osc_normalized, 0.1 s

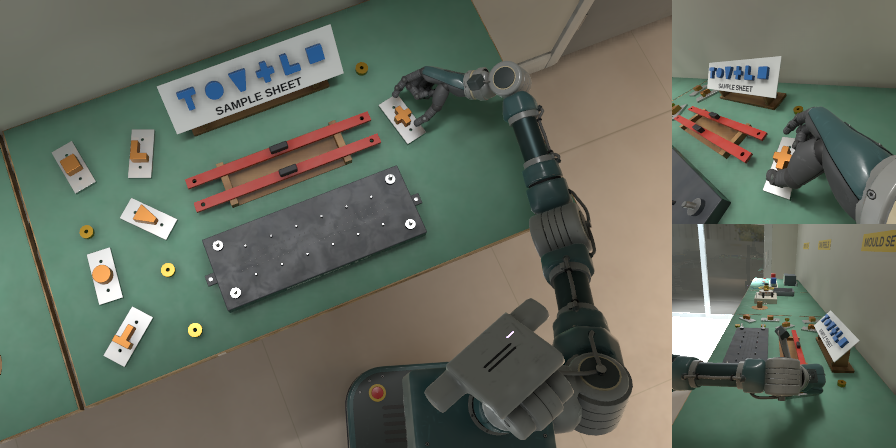R 686 32 63, -38 67 -64, 86 50 1, 42, tips 15 8 124, 15 86 125, 6 44 74, -10 40 66, -22 39 60. Base. Camera 39 228 1485, 27 -2 -96, -7 -100 0

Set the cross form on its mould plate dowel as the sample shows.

[0.010, -0.001, -0.020, 0.000, 0.000, 0.000, 0.24, 0.000, 0.025, 0.000, 0.000, -0.031, 0.000, 0.000, 0.000, 0.000, 0.000, 0.000, 0.000, 0.000, 0.000, 0.000, 0.000, 0.000, 0.000]
